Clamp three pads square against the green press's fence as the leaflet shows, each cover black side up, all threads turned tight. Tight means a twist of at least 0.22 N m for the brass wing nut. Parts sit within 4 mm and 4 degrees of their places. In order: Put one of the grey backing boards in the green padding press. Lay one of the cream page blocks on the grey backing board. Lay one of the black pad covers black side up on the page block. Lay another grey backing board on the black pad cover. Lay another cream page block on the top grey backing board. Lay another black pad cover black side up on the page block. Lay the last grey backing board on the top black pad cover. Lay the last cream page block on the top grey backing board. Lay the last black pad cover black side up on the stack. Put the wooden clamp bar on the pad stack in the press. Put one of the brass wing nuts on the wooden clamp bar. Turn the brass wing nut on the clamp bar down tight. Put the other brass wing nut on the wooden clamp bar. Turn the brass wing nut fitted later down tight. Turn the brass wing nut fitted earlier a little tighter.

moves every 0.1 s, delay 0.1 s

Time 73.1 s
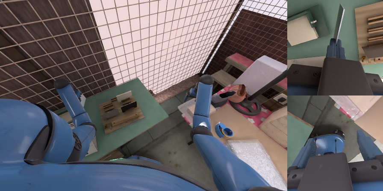C554 R595675362500600500597500476094e574637287 L374677364490599514599511497001e427645296

L449502490499533507500
L448502490499533507500
L448502489499534508500
L450502489499533508500
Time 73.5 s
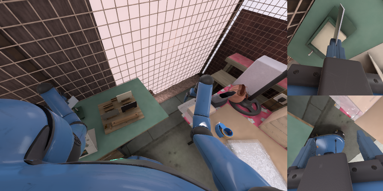C554 R595675362500600500597500476094e574637287 L354678360488598517587519455001e416641296

L454504491499530507500
L461508493499526506500
L476516495499516504500
L490522498500507502500
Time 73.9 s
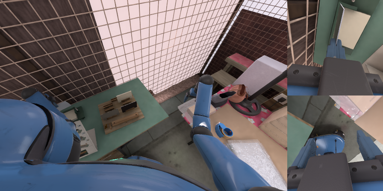C554 R595675362500600500597500476094e574637287 L332682356487597522553525419001e404634296

L497519500
L500513500
L501506500
hold
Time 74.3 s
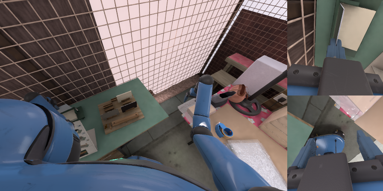C554 R595675362500600500597500476094e574637287 L330689355487597522550526417001e403633295

hold
hold
L499504501500501501500
L499509501
L499512502
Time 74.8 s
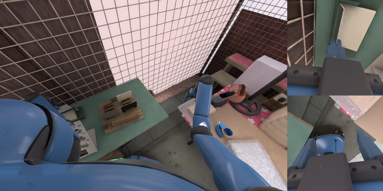C554 R595675362500600500597500476094e574637287 L330690356486597522550526417001e403633295

L499513502
L499510501
L500506501500500500540
L500502500500500500540
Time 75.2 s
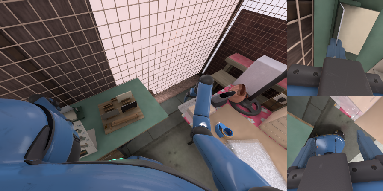C554 R595675362500600500597500476094e574637287 L330695356486597522549526417001e402632296

L500500500500500500540
L500499500500500500540
L500500500500500500540
L500500500500500500539
